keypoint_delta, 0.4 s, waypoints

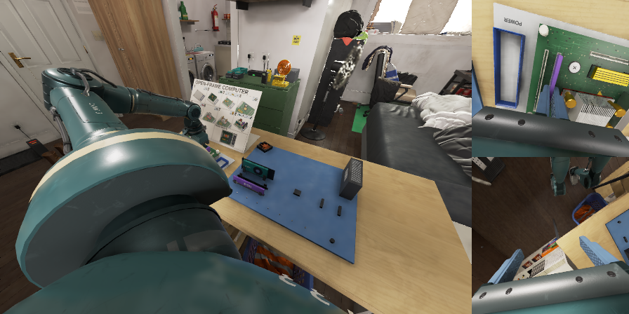R 397 202 -148, 0 100 1, -54 -1 84, 110. L -166 446 551, 0 100 1, -77 -1 64, 5. Base. Head 57 40. Camera 497, 0 64 77, 100 0 0

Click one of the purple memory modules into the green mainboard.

R500500500 L500501500488500509512500490 B500500500
